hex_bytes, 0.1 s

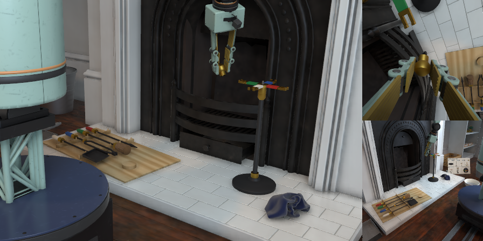R 164 297 1664, 3 94 33, -91 16 -38, 34. Base. Camera 794, 1 30 95, 100 -3 0

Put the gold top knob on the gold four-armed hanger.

88776876183F7678F8FE1800800800
